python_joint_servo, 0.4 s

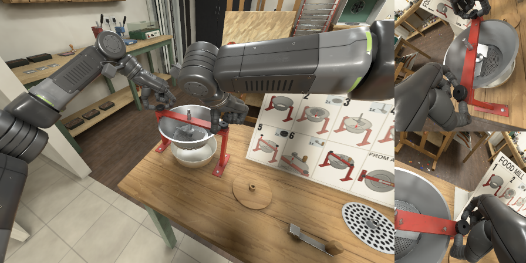R joints 130 6 -105 89 88 -97 116, 521 -2 988, 0 0 -100, 78 -63 0, 17, tips 15 24 106, 17 68 107, 6 45 64, -10 41 57, -22 42 51. L joints 103 41 -71 66 111 -85 -46, 597 218 988, 0 1 -100, -26 96 1, 16, tips 18 -25 106, 17 -69 107, 6 -44 64, -9 -42 57, -22 -41 51. Torso joints 186. Base. Camera 164 16 1277, 75 13 -65, 15 -99 -2
right.servo_j([2.273, 0.103, -1.833, 1.549, 1.541, -1.695, 2.018])
right.gripper.move(0.017)
right.move_thumb(0.015, 0.024, 0.106)
right.move_index(0.017, 0.068, 0.107)
right.move_middle(0.006, 0.045, 0.064)
right.move_ring(-0.010, 0.041, 0.057)
right.move_little(-0.022, 0.042, 0.051)
left.servo_j([1.794, 0.708, -1.237, 1.160, 1.930, -1.492, -0.796])
left.gripper.move(0.016)
left.move_thumb(0.018, -0.025, 0.106)
left.move_index(0.017, -0.069, 0.107)
left.move_middle(0.006, -0.044, 0.064)
left.move_ring(-0.009, -0.042, 0.057)
left.move_little(-0.022, -0.041, 0.051)
torso.move(0.186)
base.move(0.000, 0.000, 0.000)

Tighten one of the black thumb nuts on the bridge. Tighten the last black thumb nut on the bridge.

right.servo_j([2.218, 0.378, -1.755, 1.775, 1.396, -1.277, 1.308])
right.gripper.move(0.020)
right.move_thumb(0.016, 0.023, 0.106)
right.move_index(0.016, 0.071, 0.107)
right.move_middle(0.006, 0.044, 0.073)
right.move_ring(-0.010, 0.040, 0.064)
right.move_little(-0.022, 0.040, 0.056)
left.servo_j([1.882, 0.861, -1.391, 1.577, 1.513, -1.238, 0.263])
left.gripper.move(0.021)
left.move_thumb(0.017, -0.023, 0.106)
left.move_index(0.016, -0.072, 0.107)
left.move_middle(0.006, -0.044, 0.073)
left.move_ring(-0.009, -0.040, 0.062)
left.move_little(-0.022, -0.039, 0.058)
